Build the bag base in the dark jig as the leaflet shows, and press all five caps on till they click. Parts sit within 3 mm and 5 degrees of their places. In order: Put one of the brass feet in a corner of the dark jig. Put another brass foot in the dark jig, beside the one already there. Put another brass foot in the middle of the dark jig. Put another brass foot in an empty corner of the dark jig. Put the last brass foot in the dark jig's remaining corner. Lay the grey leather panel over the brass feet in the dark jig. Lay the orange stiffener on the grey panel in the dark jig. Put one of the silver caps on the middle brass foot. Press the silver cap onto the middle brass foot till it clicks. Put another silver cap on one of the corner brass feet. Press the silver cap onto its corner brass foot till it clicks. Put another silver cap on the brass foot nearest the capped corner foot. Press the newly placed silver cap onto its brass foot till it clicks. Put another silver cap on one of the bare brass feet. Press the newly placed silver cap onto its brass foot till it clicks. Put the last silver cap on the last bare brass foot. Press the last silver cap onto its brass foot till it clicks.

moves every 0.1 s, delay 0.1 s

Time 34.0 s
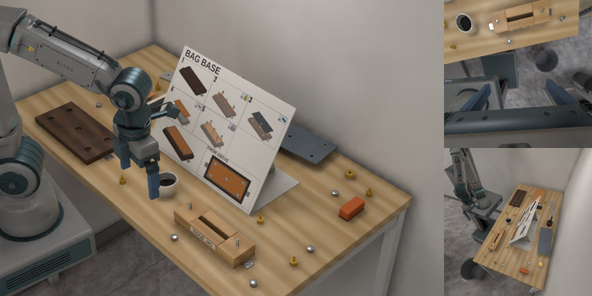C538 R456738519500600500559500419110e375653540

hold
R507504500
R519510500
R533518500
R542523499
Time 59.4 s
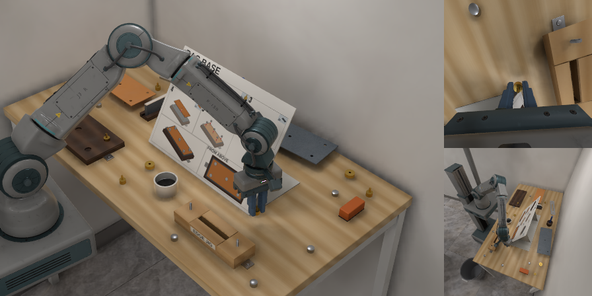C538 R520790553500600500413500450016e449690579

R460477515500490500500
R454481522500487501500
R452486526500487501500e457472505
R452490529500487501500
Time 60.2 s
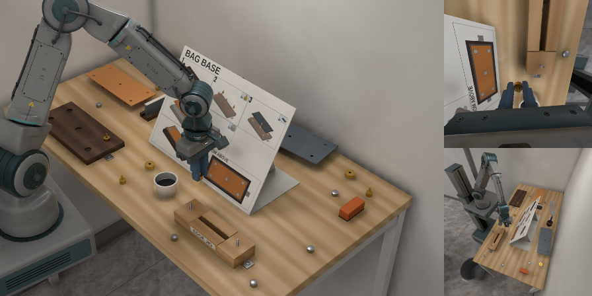C538 R483779573501600500435500424016e416667580

R453498533500487500500
R452499533500487500500
R452500533500487501500
R453502532500487501500
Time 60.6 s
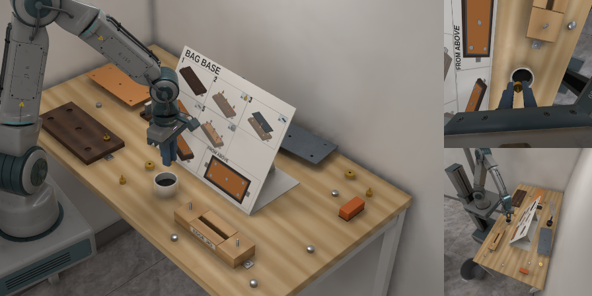C538 R463778587501600500450500413016e401660575

R453503531500487500500
R452504531500487500500
R452505531500486501500
R453506531500486501500
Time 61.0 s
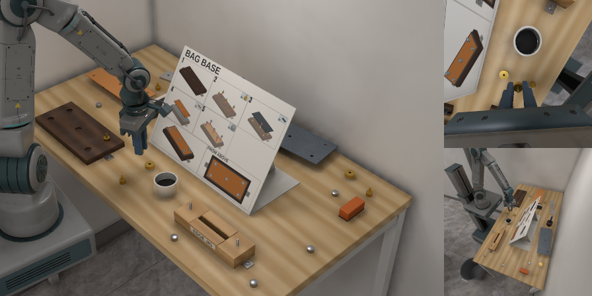C538 R443779600501600499467500406016e392657569

R453508530501487500500
R452510530501487500500
R453511529500487501500e484503513
R456513528500489501500
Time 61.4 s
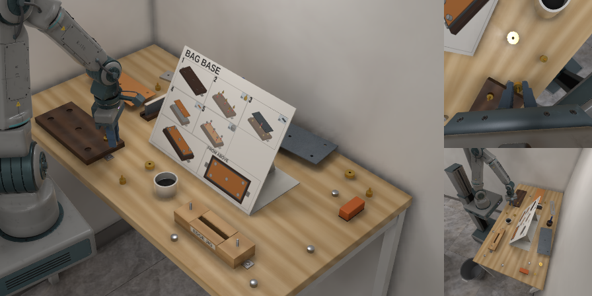C538 R423783612501600500486500401016e387657570

R461514525501492500500
R471513518501496500500
R481510512500498501500
R490506506
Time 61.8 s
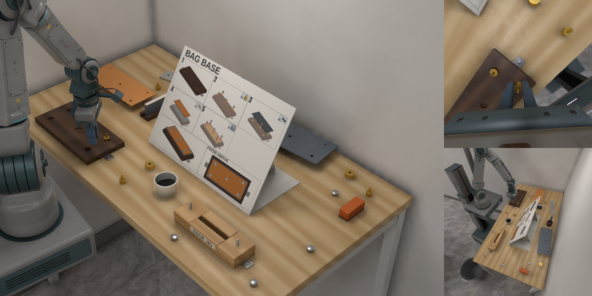C538 R409789621501600500496500400016e380659577

hold
hold
hold
R497505501
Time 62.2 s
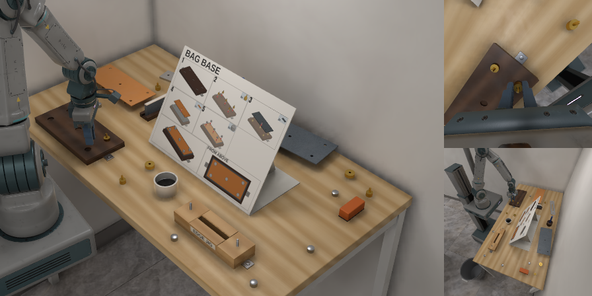C538 R407790622500600500497500400016e380660579

R493510501501500500500
R493513500
R497513499
R500511499
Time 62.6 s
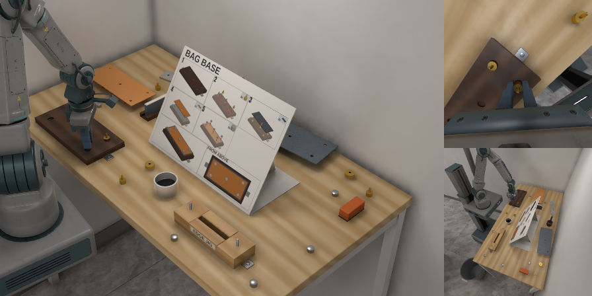C538 R405794622500600500497500400016e379661581

R500509500
R500505500
hold
hold
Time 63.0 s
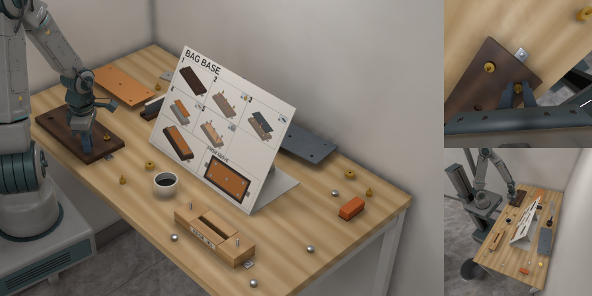C538 R405797622500600500496500400016e380662585

R500501500500500499511
hold
hold
hold
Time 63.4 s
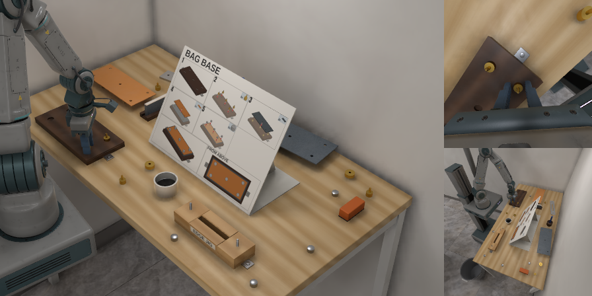C538 R405797622501600500496500400027e379662585

R501494500
R501483500
R502475497500500501500
R506474493500499501500
R513478485500498502500
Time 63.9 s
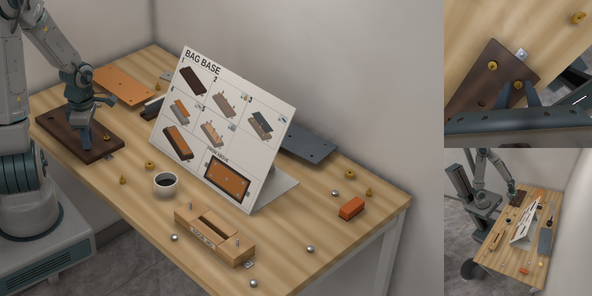C538 R405791622500600500497500400027e379660579

R521482477500497503500
R528488468500496505500
R533495463499496505500
R535502462499496505508
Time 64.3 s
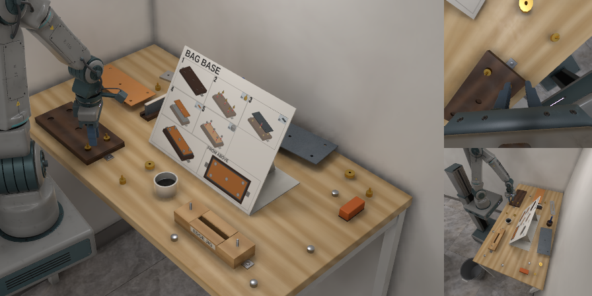C538 R413783613496600501501501400027e385656568

R535508461499495505500
R532514464499496504500
R526519470499496504500e518509525
R518523479499497503500
